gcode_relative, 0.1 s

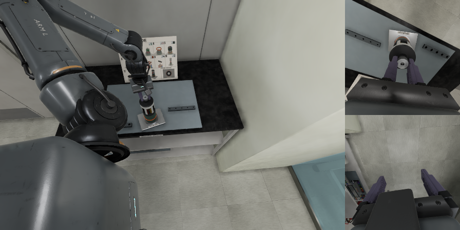R 455 -301 837, 0 0 -100, 0 -100 0, 94. L 128 532 1035, 0 -1 -100, -99 -10 0, 27. Base. Head 78 60. Camera 174 65 1623, 10 49 -87, 98 -21 0

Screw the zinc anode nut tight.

T2 G91 G1 X0.0 Y0.0 Z0.0 A0.0 B0.0 C5.3 S43.1
